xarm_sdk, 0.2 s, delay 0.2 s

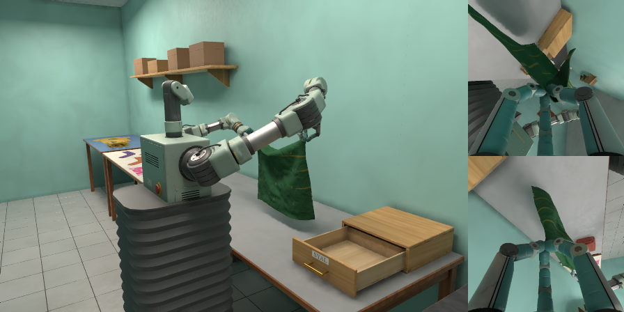R 589 -103 461, 16 38 -91, -54 81 24, 0, tips 0 -8 143, 6 1 141, -9 2 142. L 589 257 387, 15 -86 -49, 92 -6 39, 0, tips 0 9 143, 6 -5 142, -4 -4 142. Base. Camera -449 -1204 691, 51 84 -20, 85 -52 -3
right.set_servo_cartesian([588.6, -103.3, 461.4, 165.3, 19.2, -150.9])
right.set_gripper_position(0)
right.move_thumb(0.0, -8.5, 142.8)
right.move_index(6.4, 1.0, 141.3)
right.move_middle(-8.9, 2.0, 142.4)
left.set_servo_cartesian([589.5, 257.4, 386.5, 141.1, 51.4, 54.0])
left.set_gripper_position(0)
left.move_thumb(0.0, 9.5, 142.6)
left.move_index(6.0, -4.6, 141.9)
left.move_middle(-4.3, -4.3, 141.6)
base.move(0.0, 0.0, 0.0)

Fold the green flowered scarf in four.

right.set_servo_cartesian([597.1, -103.8, 424.3, 166.0, 19.6, -151.0])
right.set_gripper_position(163)
right.move_thumb(0.0, 14.4, 126.5)
right.move_index(-21.8, -12.7, 115.3)
right.move_middle(22.2, -12.9, 115.1)
left.set_servo_cartesian([599.3, 257.3, 349.5, 142.7, 50.3, 55.2])
left.set_gripper_position(162)
left.move_thumb(0.0, -13.4, 125.9)
left.move_index(-21.7, 12.8, 115.8)
left.move_middle(22.6, 13.2, 115.1)
